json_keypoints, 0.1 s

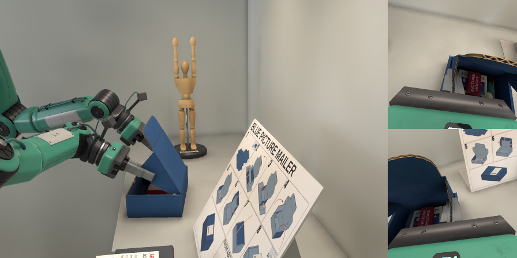R 572 34 882, 89 -6 -45, -8 -100 -2, 2. L 584 223 885, 72 -1 -69, 2 -100 3, 2. Base. Camera 686 -1003 1266, 0 97 -25, 100 -1 -3
{"right": {"points": [465.0, 41.0, 936.7, 572.6, 45.1, 882.6, 570.9, 23.0, 882.1]}, "left": {"points": [497.7, 224.5, 967.4, 584.6, 212.1, 884.9, 584.2, 234.2, 884.1]}, "base": [0.0, 0.0, 0.000]}

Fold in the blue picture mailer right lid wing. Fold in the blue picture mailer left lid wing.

{"right": {"points": [449.0, 39.9, 903.4, 563.4, 44.5, 866.1, 562.3, 24.6, 865.6]}, "left": {"points": [477.1, 225.0, 937.2, 575.9, 213.3, 869.4, 575.8, 233.3, 868.8]}, "base": [0.1, 0.1, 0.000]}
